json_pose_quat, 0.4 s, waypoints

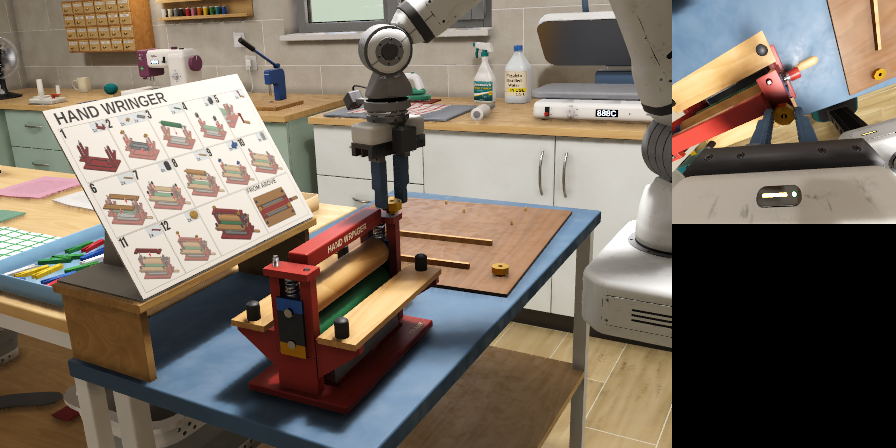R 422 325 220, 0 0 -100, -27 -96 0, 30. Base. Camera -148 1259 528, 56 -77 -30, -82 -57 -6
{"arm": {"position": [0.422, 0.325, 0.220], "rotation": [0.001, -0.991, 0.137, 0.000], "gripper": 0.030}, "base": [0.000, 0.000, 0.000]}

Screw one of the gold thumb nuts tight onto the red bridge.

{"arm": {"position": [0.422, 0.324, 0.219], "rotation": [0.001, -0.829, 0.559, 0.000], "gripper": 0.024}}
